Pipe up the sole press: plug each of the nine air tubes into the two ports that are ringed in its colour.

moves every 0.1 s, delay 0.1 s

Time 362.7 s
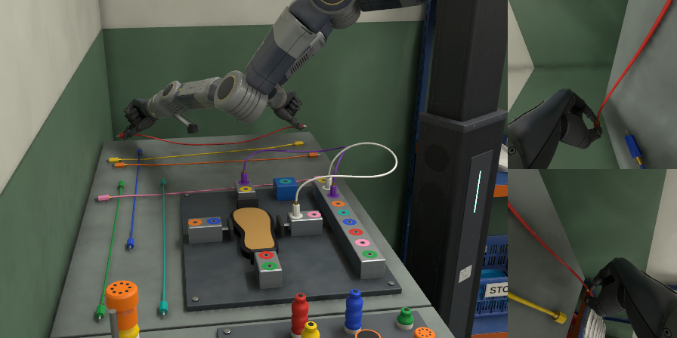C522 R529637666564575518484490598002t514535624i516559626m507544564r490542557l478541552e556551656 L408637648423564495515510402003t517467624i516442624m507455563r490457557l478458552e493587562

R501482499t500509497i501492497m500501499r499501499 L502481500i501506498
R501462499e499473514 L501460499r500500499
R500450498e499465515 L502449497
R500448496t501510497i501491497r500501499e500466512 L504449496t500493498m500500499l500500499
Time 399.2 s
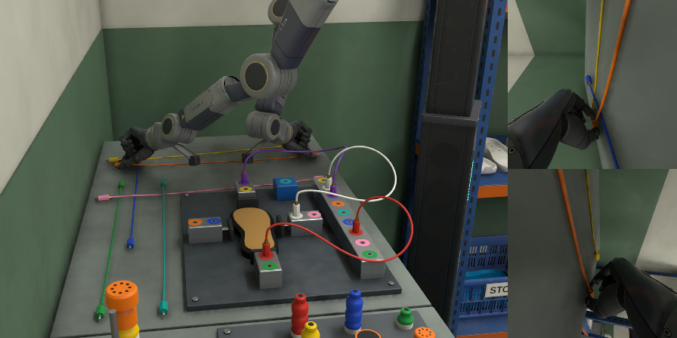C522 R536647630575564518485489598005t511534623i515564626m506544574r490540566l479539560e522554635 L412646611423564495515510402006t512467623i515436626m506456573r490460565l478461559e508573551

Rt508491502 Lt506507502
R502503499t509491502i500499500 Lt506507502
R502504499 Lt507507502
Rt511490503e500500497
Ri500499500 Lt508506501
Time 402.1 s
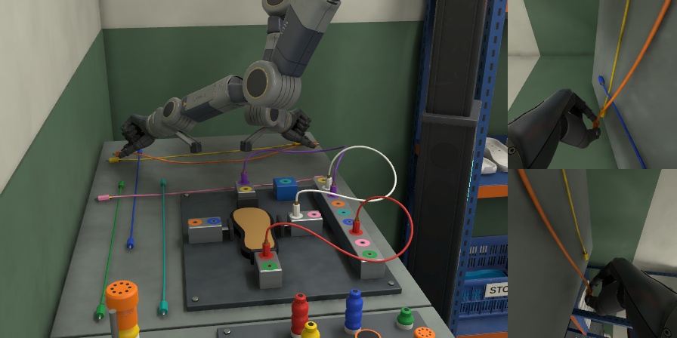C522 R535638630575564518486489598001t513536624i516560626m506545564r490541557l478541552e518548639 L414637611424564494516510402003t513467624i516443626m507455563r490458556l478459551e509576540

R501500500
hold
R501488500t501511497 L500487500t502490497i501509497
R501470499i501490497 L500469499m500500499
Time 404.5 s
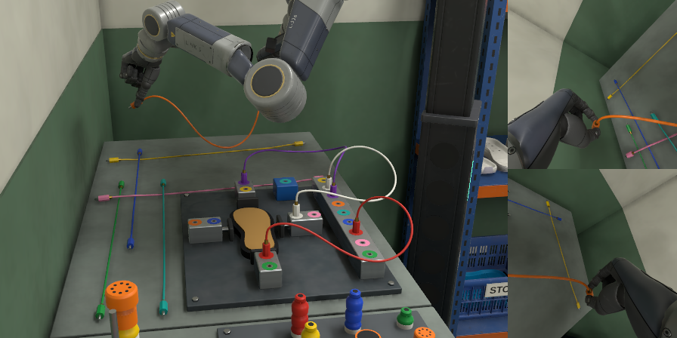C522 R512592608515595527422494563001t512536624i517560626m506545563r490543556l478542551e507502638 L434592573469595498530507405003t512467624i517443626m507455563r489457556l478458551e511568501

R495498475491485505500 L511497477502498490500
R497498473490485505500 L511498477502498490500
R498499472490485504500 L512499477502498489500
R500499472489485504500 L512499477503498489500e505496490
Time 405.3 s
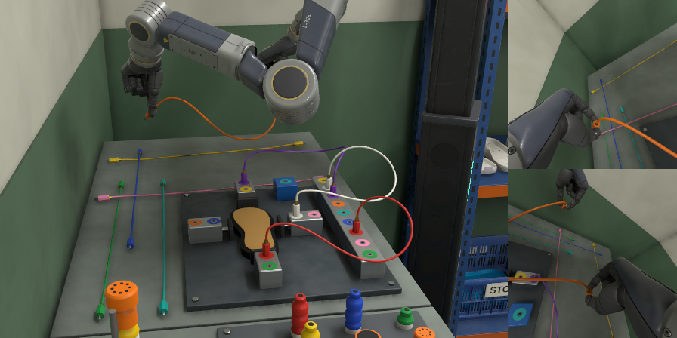C522 R508591582496600499403496525001t512536624i517560626m506545563r490543556l478542551e507501635 L445591553500600505537505407003t512467624i517443626m507455563r489457556l478458551e517566494

R509501471489485501500e500503499 L512501477503498489500
R511502471489486501500t503511496i501488496 L512501477503498489500
R513502471489486500500 L512502477503498490500
R514502471489485499500t503510497i501490497 L511502477503498490500e505494490
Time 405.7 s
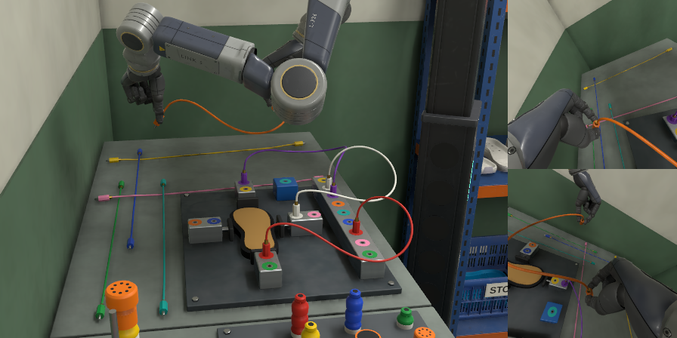C522 R512592568497598482400498503001t512536624i517560626m506545563r490543556l478542551e507503634 L451592543516598511540503408003t512467624i517443626m507455563r489457556l478458551e520566491

R516503472489485498500t502512496i501489496 L511503477503498490500e504492489
R518504473489485498500t502514495i501487495 L512504477503499490500
R519505474489486498500t503516495i502485495e499512501 L512504478504499490500
R521506475489486497500t504518494i503483494e500518506 L512505478504498490500
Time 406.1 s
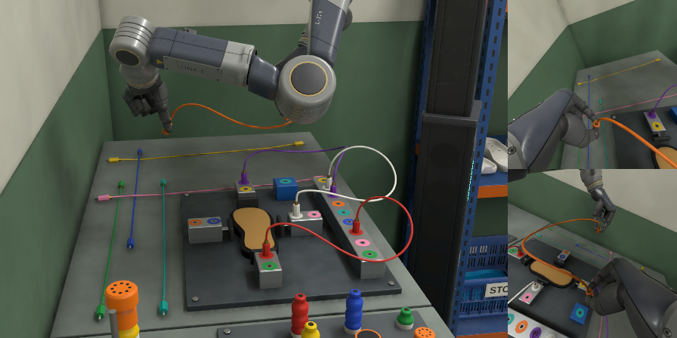C522 R519593555506594467402499480001t512536624i516559626m506545563r490543556l478542551e507508634 L456593533530594516543502410003t512467624i517443626m507455563r489457556l478458551e523564488

R523506476490485496500t504520493i503481493e501522509 L512506477503498490500
R523507477490485496500t504521492i503479492e502522507 L512507477503499490500
R524510479490485495500e503522504 L512509478504499490500
R526513480490486495500e504525502 L512512477504498490500
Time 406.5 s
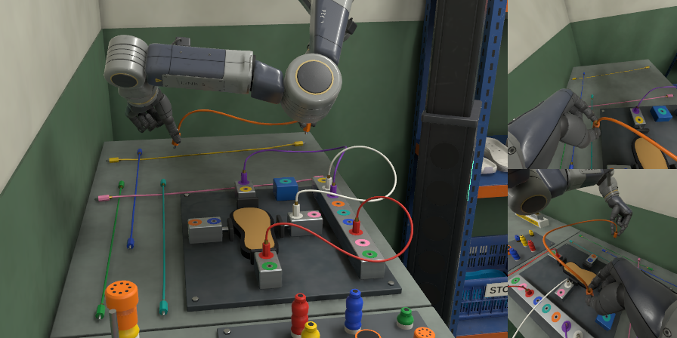C522 R529596544520588456409500459000t512537624i516559626m506545563r490543556l478542551e507516636 L461596523543587523545501411003t512467624i517443626m507455563r489457556l478458551e524563486

R526517480491486494500e506530502 L512518476504498491500
R525526481492487494500e509537501 L513526477503499492500
R520535484494490496500 L512535479502499494500t504490497
R512542489497495498500 L508541486501499497500t504489497
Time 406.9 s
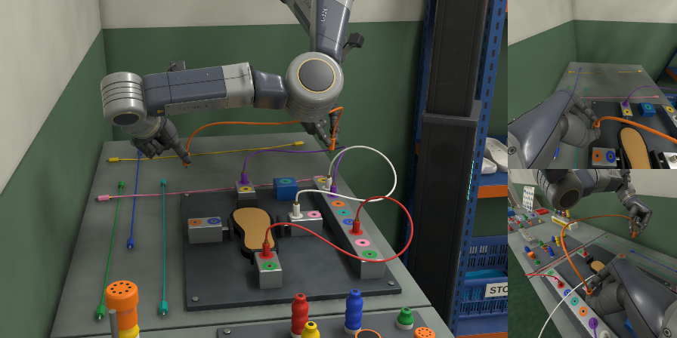C522 R540604534537579451420501441000t512537624i517559626m506545562r490543556l478542551e510529636 L467604513554579530548500412003t512467624i517443626m507455563r489457556l478458551e524562485

R504545493e519542499 L506544493500500499500
R501542497e519536501 L504541497t503488496i502512495
R501534500e517528502 L502533500t503485496i502514495
R501518501t504519493i503480492e510515502 L501518501t503483495i502515494
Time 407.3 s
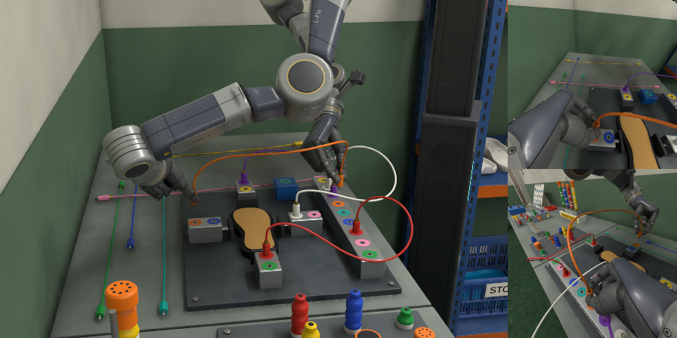C522 R543623531541577451422501437000t512537624i517559626m506545562r490543556l478542551e518547636 L469623508557576531548500412003t514467624i517443626m507455563r489457556l478458551e520563488

Rt504518494i502482493e503504500 Li502516494
Rt504511497i501487496 Lt502490497i501510496
Rt504509497i500489496 Lt502491497
Rt504510497
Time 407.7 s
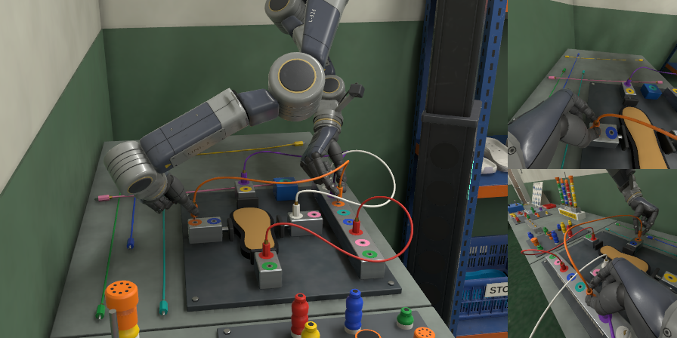C522 R543627531541577451422501437001t512536624i516559626m506545562r490543556l478542551e520551637 L469628508556577531548500412002t513466624i517443626m507455563r489457556l478458551e518563489

Li501509497
hold
R501500502 L502499502
hold
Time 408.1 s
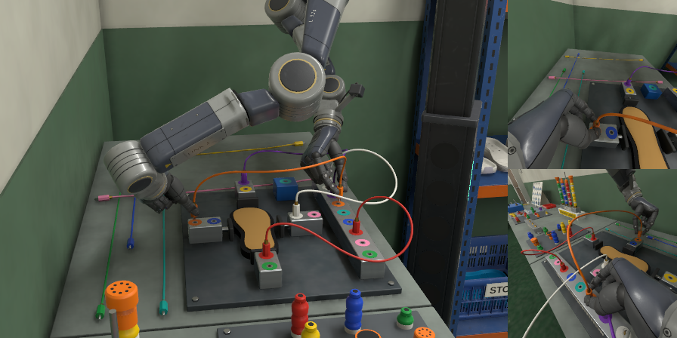C522 R543627531540577451422501437002t514535625i516559626m506545562r490543556l478542551e520551637 L469628508556577531548500412003t513467624i516443626m507455563r489457556l478458551e519563489

hold
R502499500
hold
hold
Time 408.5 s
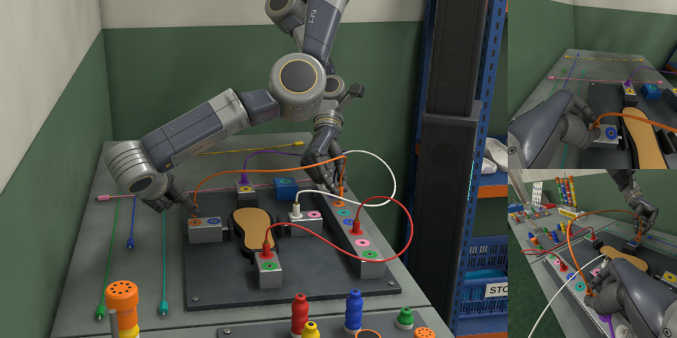C522 R544627531541577451422501437002t514535625i516559626m506545562r490543556l478542551e520551637 L469628509556577531548500412003t513467624i516443626m507455563r489457556l478458551e519563489

hold
hold
R500501500 L501500500499500499500
R499502500 L501501500498500498500
R500502500 L502502500
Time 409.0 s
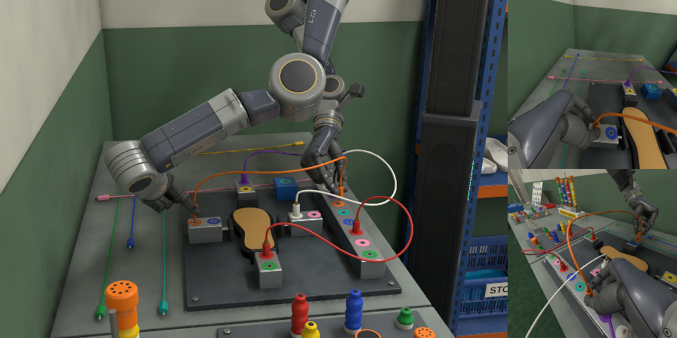C522 R543627531540577451422501437002t514535625i516559626m506545562r490543556l478542551e520552637 L469628508557576531548499412003t513467624i516443626m507455563r489457556l478458551e518563489

R500502500 L502501500
R501502501 L502501500
R502502501 L501502501
R502502501 L501502501
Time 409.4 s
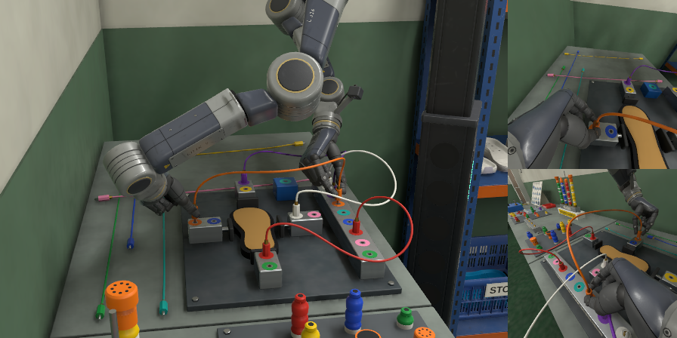C522 R543628531541577451422501437002t514535625i516559626m506545562r490543556l478542551e521552637 L470629508558576530548497412003t513467624i516443626m507455563r489457556l478458551e518563489

R501502501 L502501500500500500500t501490497
L502501500
Lt501488497i502511496
Lt501486496i502513495
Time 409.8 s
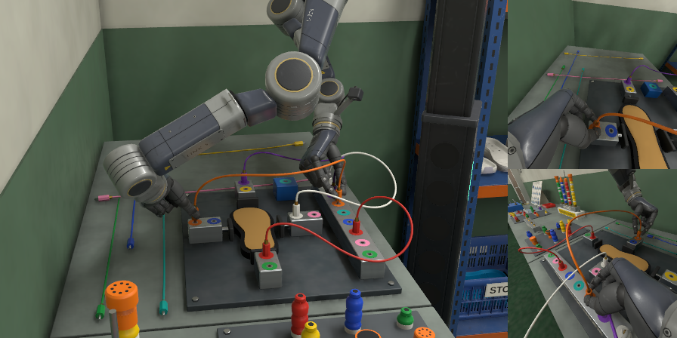C522 R543629531540577451422501437002t514535625i516559626m506545562r490543556l478542551e521553638 L470630508558576530548498412003t513467624i516443626m507455563r489457556l478458551e517563489

Lt501484495i502515494
Lt501482494i502517493
Lt502480493i503518493
Li503519492
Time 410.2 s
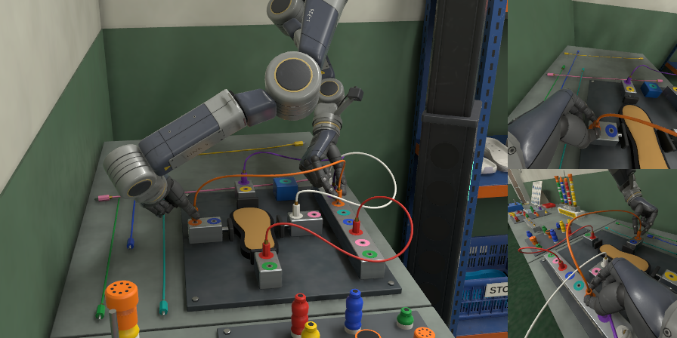C522 R543629531540577451422501437002t514535625i516559626m506545562r490543556l478542551e521553638 L470630508558576530548498412002t513466624i516444625m507455563r489457556l478458551e517563489

hold
hold
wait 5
R502502500t502515495i502486495 L502501502498500500500t503472488i505526487
R502503500t502516495i503485495 L502503503496500500500t504471487i506528486
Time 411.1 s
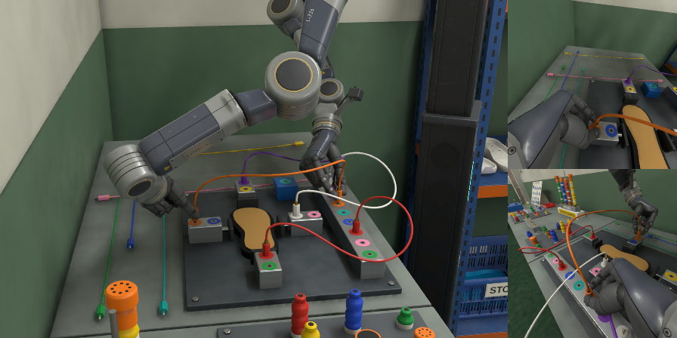C522 R543629531540577451422501437002t514535625i516559626m506545562r490543556l478542551e521553638 L470630508558576530548497412002t513466624i516444625m507455563r489457556l478458551e517563489

R502504501t502517494i503484494 L502504502t504471487
R501504501t503520493i504481493 L502505502
R501505501t503523491i503478491 L502506501
R501506501t503526490i503475489 L502507501
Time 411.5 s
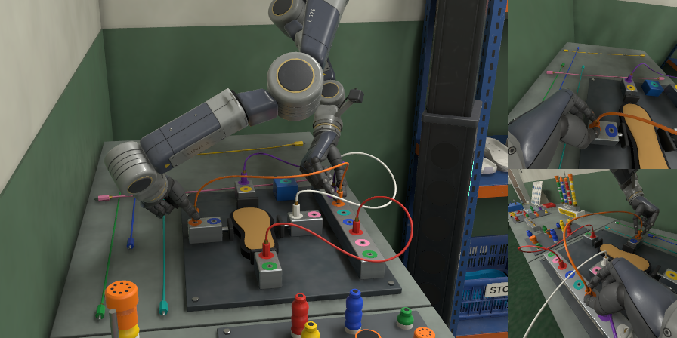C522 R543630531540577451422500437001t515536624i519558626m506545562r490543556l478542551e522554638 L470630509558577527548494413001t513466624i516444625m507455563r489457556l478458551e518563489

Rt503528488i501473487
R501504500t504531486i502470485
Rt504531486
hold
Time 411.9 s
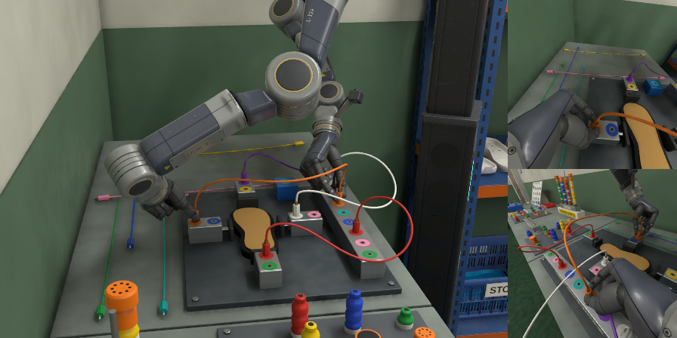C522 R543631531541577450422500437001t515536624i516558626m506545562r490543556l478542551e523555638 L470631508558577527548495413001t513466624i516444625m507455563r489457556l478458551e517563490

hold
hold
hold
hold
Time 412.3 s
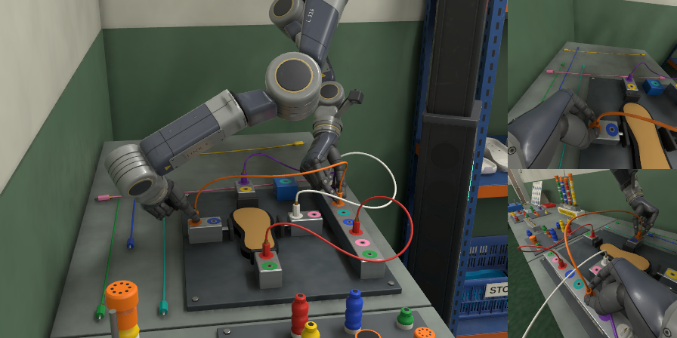C522 R543631531540577450422500437001t515536624i516558626m506545562r490543556l478542551e523555638 L470631509558577527548494413001t513466624i516444625m507455563r489457556l478458551e517563490

R501504501
R501505501
R501506501
hold
R501505501
